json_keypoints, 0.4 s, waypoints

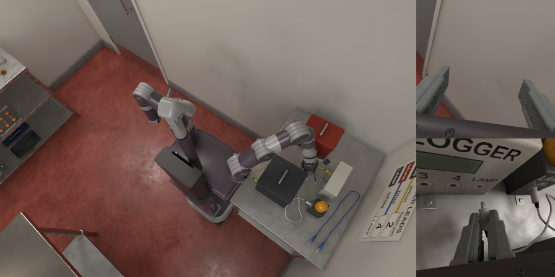R 282 -532 57, -44 -57 -69, -84 0 54, 12. L 204 489 178, 83 50 -26, 56 -78 28, 94. Base. Camera -250 -379 1451, 26 31 -91, 60 -79 -10
{"right": {"points": [334.8, -463.7, 139.9, 295.4, -531.9, 47.9, 268.0, -531.9, 65.4]}, "left": {"points": [105.3, 428.2, 209.0, 236.3, 444.3, 194.4, 172.3, 533.0, 162.4]}, "base": [0.0, 0.0, 0.000]}

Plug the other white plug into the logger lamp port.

{"right": {"points": [339.2, -496.1, 143.3, 288.9, -545.9, 45.8, 271.8, -545.9, 56.8]}, "left": {"points": [105.2, 427.8, 209.1, 236.3, 443.9, 194.6, 172.3, 532.6, 162.6]}, "base": [0.2, 0.0, 0.000]}
